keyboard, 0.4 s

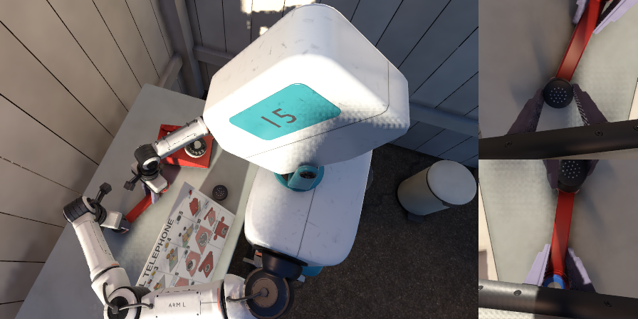R -341 1039 254, -21 95 -24, -75 0 66, 31. L -437 1013 147, 0 100 0, 98 0 -19, 57. Base. Camera 1058, -1 93 36, 100 1 0

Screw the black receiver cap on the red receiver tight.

R> x31 L> e47 x3
